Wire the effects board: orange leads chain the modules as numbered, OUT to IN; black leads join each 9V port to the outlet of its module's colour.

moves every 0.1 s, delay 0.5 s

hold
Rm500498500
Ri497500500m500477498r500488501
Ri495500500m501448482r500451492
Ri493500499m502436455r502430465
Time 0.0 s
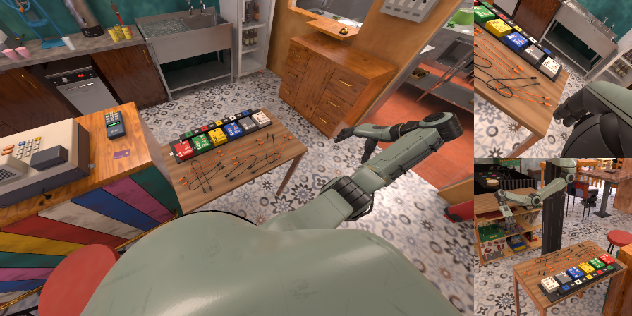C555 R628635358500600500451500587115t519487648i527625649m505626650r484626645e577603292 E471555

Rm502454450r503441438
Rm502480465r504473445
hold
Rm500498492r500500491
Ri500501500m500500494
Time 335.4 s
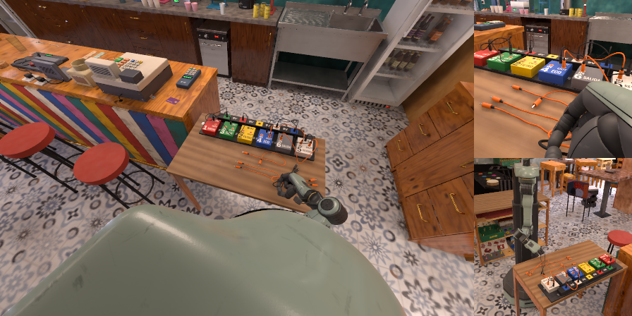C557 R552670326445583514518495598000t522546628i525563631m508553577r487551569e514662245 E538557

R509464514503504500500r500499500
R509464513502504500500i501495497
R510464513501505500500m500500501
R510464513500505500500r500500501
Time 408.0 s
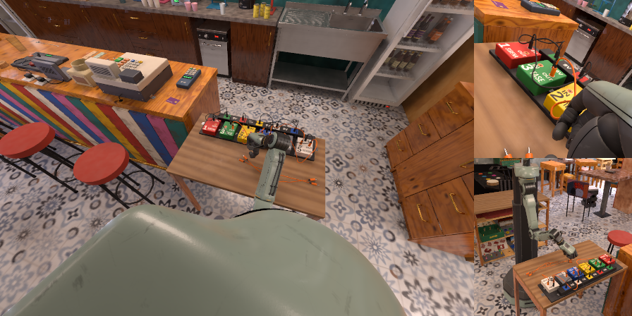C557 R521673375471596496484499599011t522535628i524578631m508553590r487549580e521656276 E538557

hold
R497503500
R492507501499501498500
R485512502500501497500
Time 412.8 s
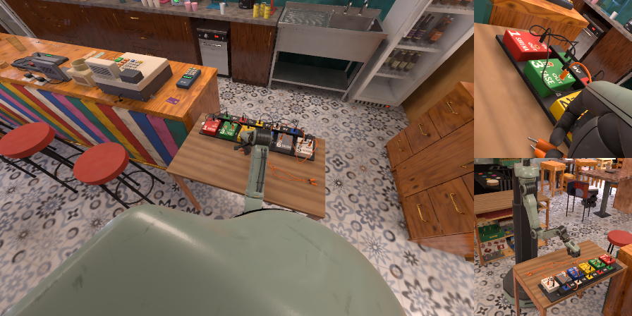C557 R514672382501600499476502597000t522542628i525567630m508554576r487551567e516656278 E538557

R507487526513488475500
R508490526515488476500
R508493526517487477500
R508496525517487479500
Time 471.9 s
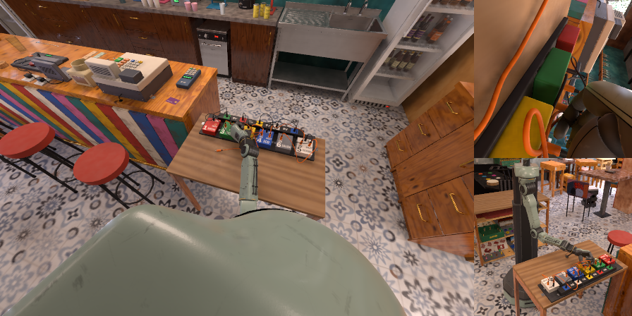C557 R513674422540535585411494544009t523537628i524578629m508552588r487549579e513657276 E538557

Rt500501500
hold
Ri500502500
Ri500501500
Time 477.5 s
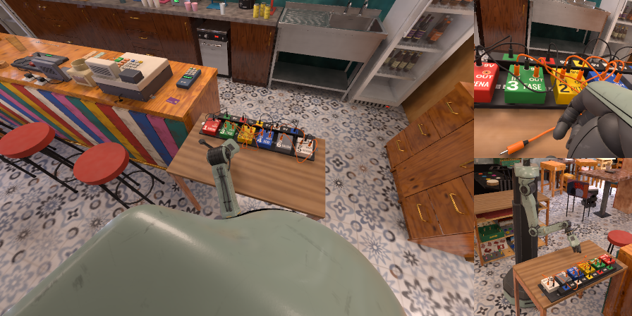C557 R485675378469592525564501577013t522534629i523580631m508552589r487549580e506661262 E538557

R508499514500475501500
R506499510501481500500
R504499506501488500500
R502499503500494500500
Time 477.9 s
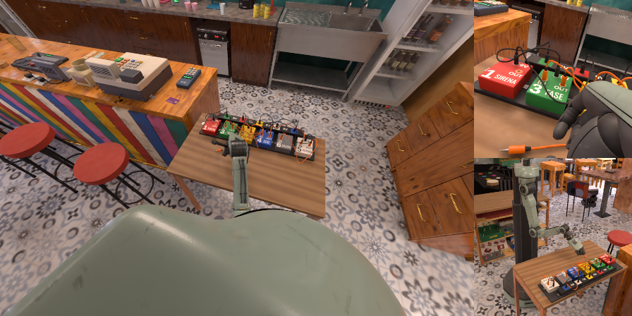C556 R488675384461592510526500596013t522534629i523580631m508552589r487549580e510659269 E538557

hold
R500500500
hold
hold
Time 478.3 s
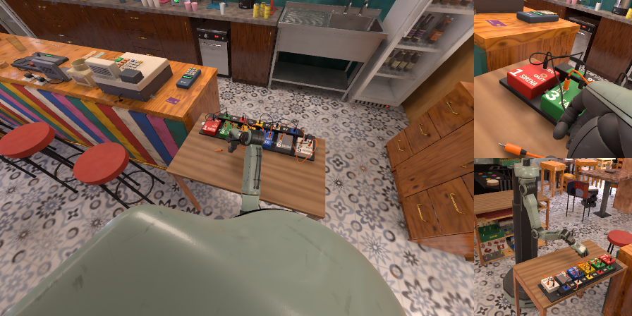C557 R491675389460592496490500600013t522534629i523580631m508552589r487549580e515655281 E538557

hold
hold
hold
hold
hold
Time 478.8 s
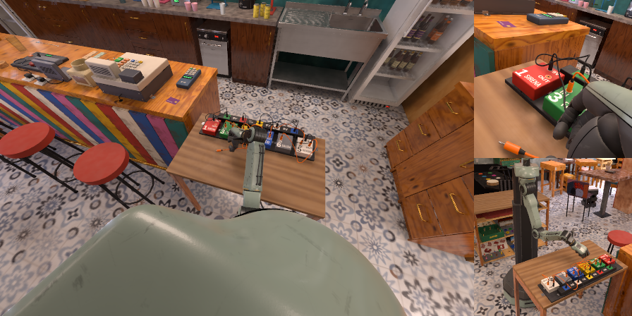C557 R492675389460592494485500599013t522534629i523580631m508552589r487549580e516654283 E538557

hold
R496503500
R491507500
R485512501
R479516501
R477517501500501501500
R478517501
R483517501
R489515501
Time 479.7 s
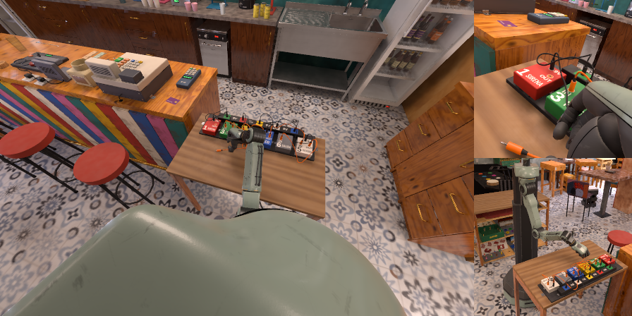C557 R490676390460592494485500599013t522534629i523580631m508552589r487549580e515654283 E538557

R495512500
R498510499
R500508499
R500504500
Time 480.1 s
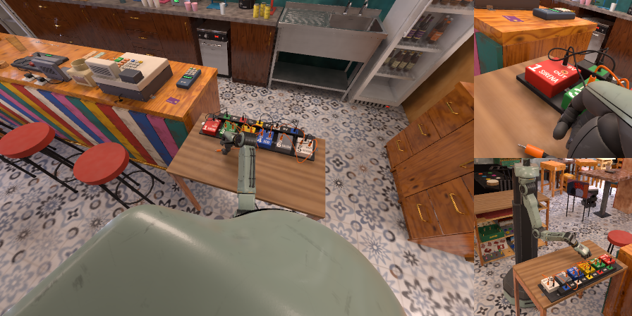C557 R481684390460591494486500599013t522534629i523580631m508552589r487549580e512655281 E538557

R500502501
R500501500
Rt500502500i500497500
Rt500502499i500496498
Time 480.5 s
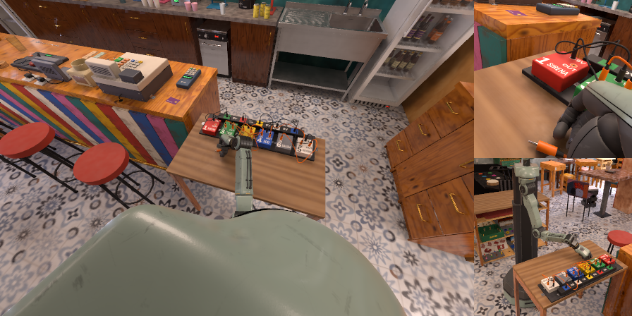C557 R477690390459591494486500599013t522534629i523580631m508552589r487549580e511656280 E538557

Rt501511496i502488495m500500497r500500497
Rt502519492i503483491m500500496r500500496
Rt501514495i502488495
Rt501507498i501494499m500500496r500500497
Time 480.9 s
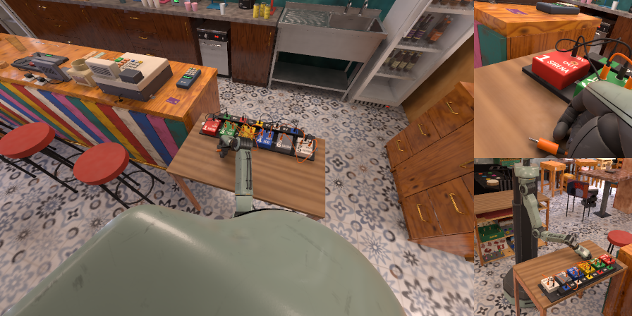C556 R477691390459591494486500599013t522534629i523579631m508552589r487549580e511656280 E538557

Rt500501500i500498501m500500496r500500497
Rt500496501i500501501m500500496r500500497
Ri499502500m500500496r500500497
Rt499501501i500498500m500500496r500501497
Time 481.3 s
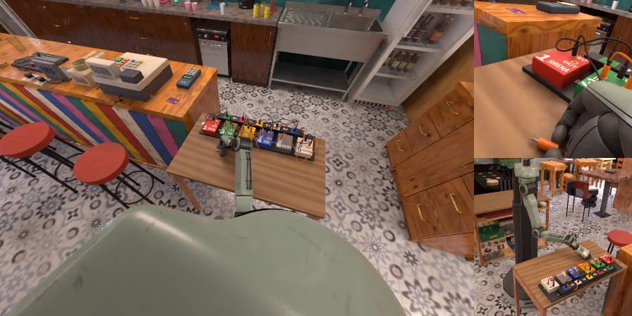C557 R477691390459591494486500599000t523543626i525569627m508552586r487549577e511656279 E538557

Ri500498501m500501497r500501497
Rt500504500i500497500
Rt500501500i500499500r500501498
R500499500t500502500i500498500r500501499
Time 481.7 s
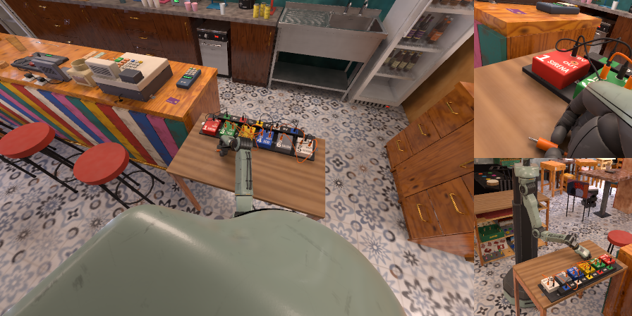C557 R477691390459591494486500599000t523542627i525570629m508552581r487549573e511656279 E538557

R500496500m500500501r500501500
R500491501500500499500
R499482503500499497500t501503499i501497499
R498474506501498494500
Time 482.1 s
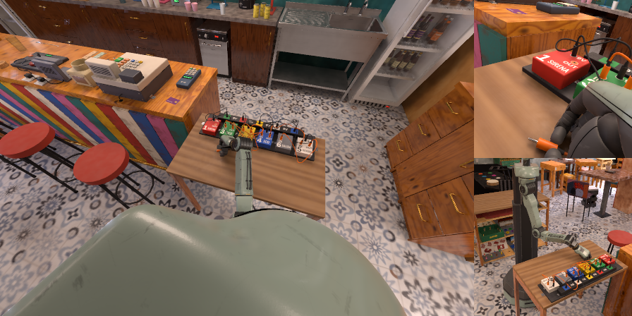C557 R477691390459591494486500599000t522543628i524569629m508553578r487550570e511656279 E538557

R496470513502495488500
R494468520503492481500t500504498i500496498m500500499
R491471525504491476500t500505498r500500499
R490475526506490473500t500503499i500497499
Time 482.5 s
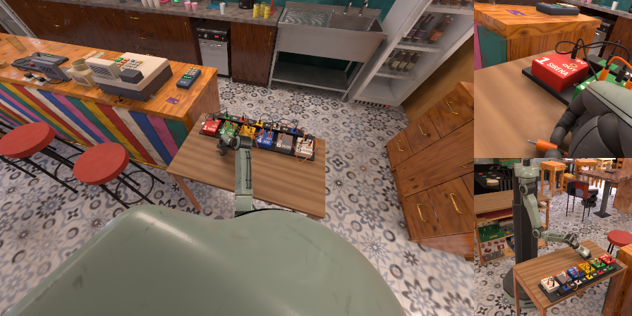C557 R477688390460592494486500599000t522543628i524569630m508553578r487551570e511656280 E538557

R490477526508489472500
R491479526509489473500t501504499i501496498
R492481526510490473500t501504498i501495497m500501499
R492483526512490474500t501505498r499501499
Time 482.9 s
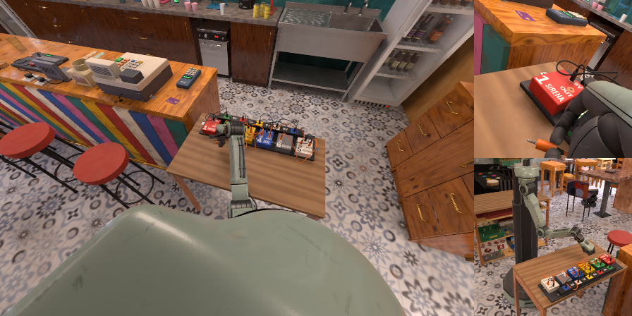C557 R476675397482598496477500597000t522543628i525568630m508553578r487551570e507651289 E538557

R491486526513489474500t501506497i501494496m500501499
R492488525514489474500i501493496m500500499
R493489525515490475500
R494492525516490476500
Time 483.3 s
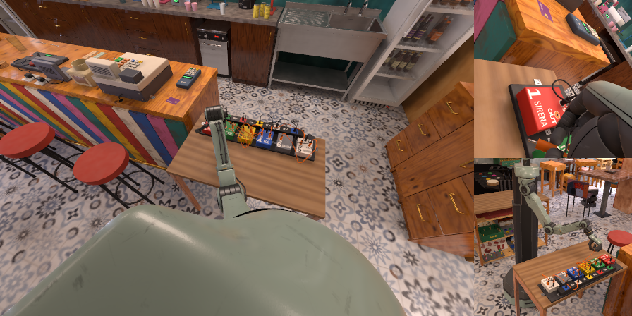C557 R474665410523597508462501592000t522543628i525568631m508553578r487551569e498643301 E538557

R495496524516489478500
R495501522516490480500
R497504516513493485500
R498505510508495491500
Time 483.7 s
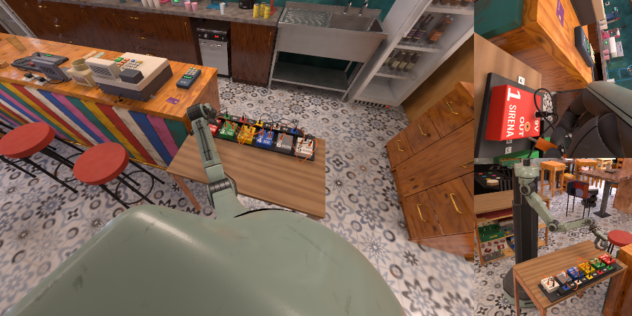C557 R472658422555577531448502586000t523543628i524568630m508554576r486552568e489639304 E538557

R499504504504497496500i501495497
R500502501502498499500t500503498i501497498
Rt500502499m500500501
Rr501499501
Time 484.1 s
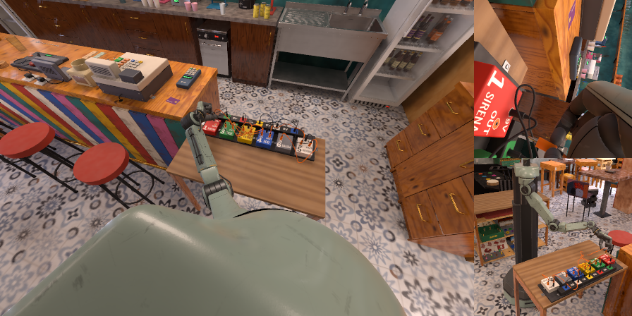C557 R470655433569547554438502578000t523543628i525568630m508554576r486552568e485639303 E538557

Ri500497499m500499502
Rr500499502
R500501500
R500506500500500498500
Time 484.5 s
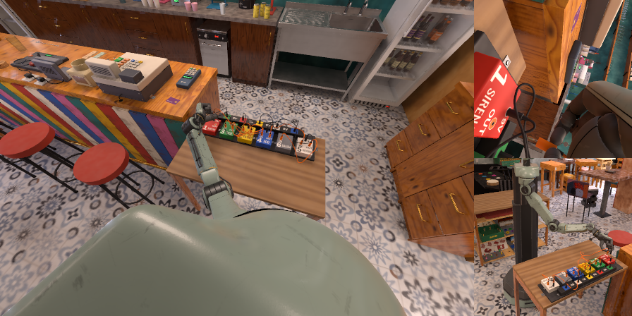C557 R470656435570540560435501576000t523543628i525568630m508554576r486552568e485640302 E538557

R501512500501500497500
R500519500501500496500
R500523500501500495500
R500521500
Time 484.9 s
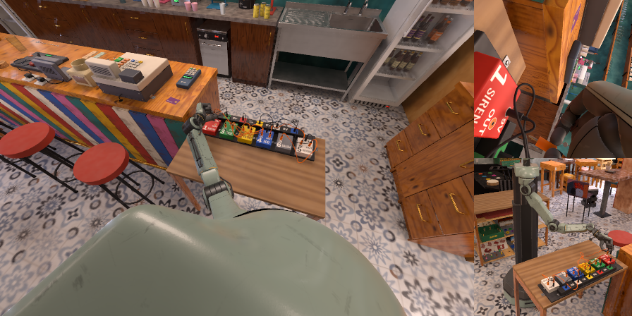C557 R470656435570540560435501576000t523543628i524568630m508553578r486551569e486640302 E538557

R500517500
R500512500t500504499i501496498
R500508500t499503499i500497498
R499505499
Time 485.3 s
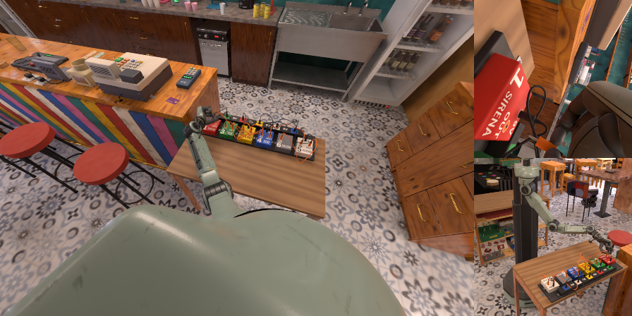C557 R470662436572536560435503576000t523543628i524568630m508553578r486551570e485640301 E538557

R499503499i501497498m500500501
hold
hold
Rt501504498i501496498
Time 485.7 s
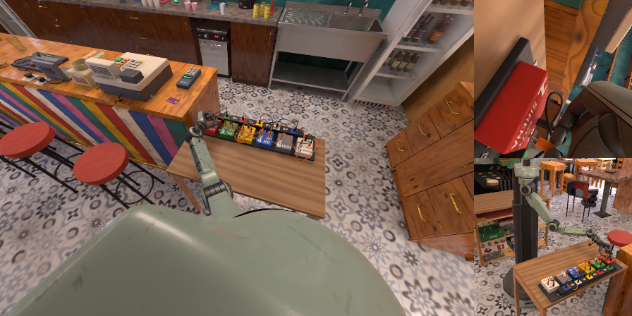C557 R470669436572534560435504576000t523543629i525568630m508553578r486551570e485640301 E538557

Rt501508496i501493496
Rt502511495i502489494m500500499
Rm500501498r500501499
R500502499t502512495r500501498
R500503499t502512494m500501498
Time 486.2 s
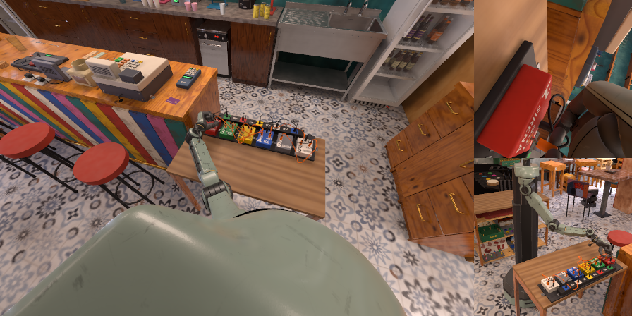C557 R469670435572534560435504576000t522543629i525568630m508553579r486551570e485640301 E538557

R500505499t502514492i502486492
R500508499t503517491i503484490
R500510499t503519489i503481488
R501510499t504521488i504480487
R501512499t505523486i505477484
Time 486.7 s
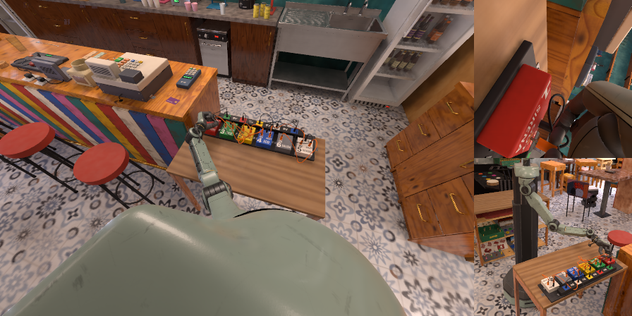C557 R469670435572534560435504576000t522543629i525568630m508554577r486551569e485640301 E538557

R501513499t505525485i505476484
R501514499
R501512499
hold
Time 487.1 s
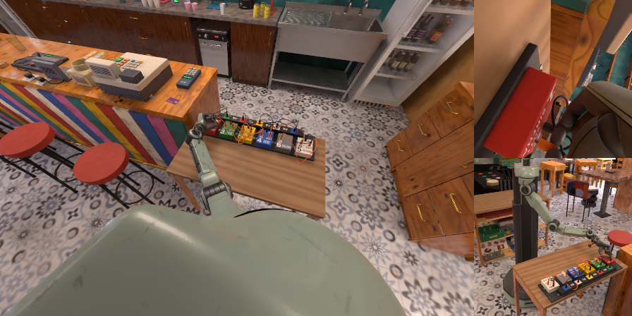C556 R469672435572534560435503576000t521544628i524568631m508554576r486552568e485640301 E538557

hold
R501509499
R501506499t505517490i504483488m500499503r500499502
R501504500t503501499i501498496m500498508r500499506
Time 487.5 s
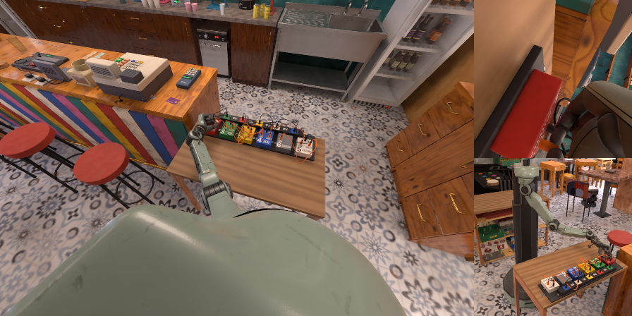C556 R469673436572534561435503576000t520545628i524569631m508554576r486552568e485640302 E538557

R501501500499500499500t502490501i499509499m500500509r501496509
Rt503487501i499511499m500500507r501497508
Rt501487502i498511501m499500507r500499506
Rt500495500i499504500
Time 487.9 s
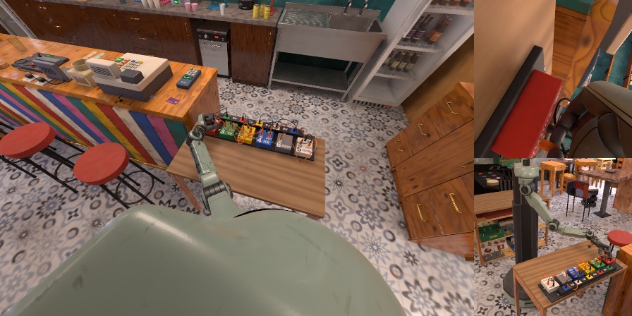C556 R469674436572534561435503576000t520545628i524569632m508554576r486552568e485640302 E538557

hold
Rt500502499i500499500
hold
hold
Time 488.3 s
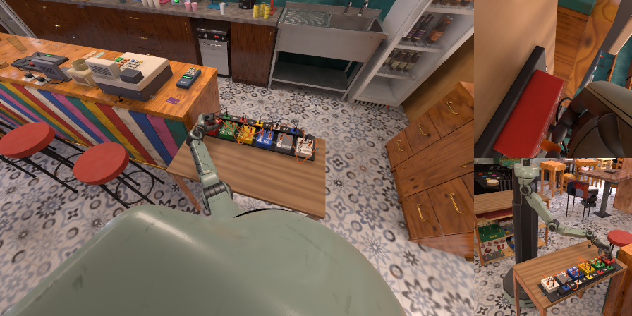C557 R469674435572534560435504576008t522538629i524576630m508553585r487548577e485640301 E538557

R498497498t500495500i499504500
R496494495t500493500i499506500
R494488492498499502500
R493481491496499505500
R494474491494498508500
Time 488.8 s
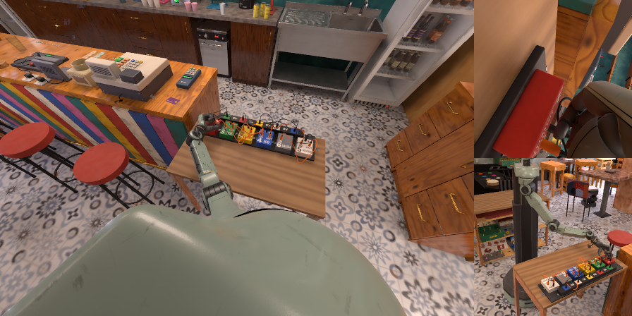C557 R469674435572534560435504576014t522534628i523580630m507552590r486548580e485640301 E538557

R496470492491497510500
R500469489491498512500
R510470482493500514500
R521474473495502515500
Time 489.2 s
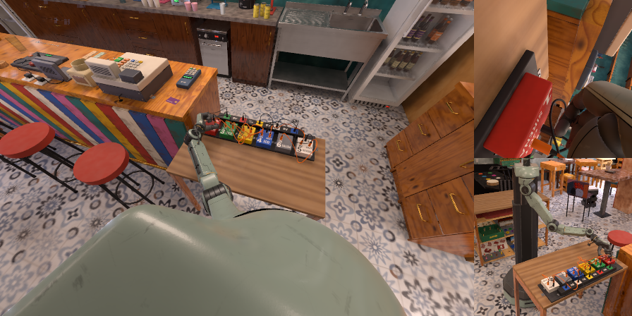C557 R467670432571537560434504575023t522527628i522585630m507553590r486548580e485642299 E538557

R533481465500506514500
R540487460503509512500
R543490457505510511500
R543490457507511510500
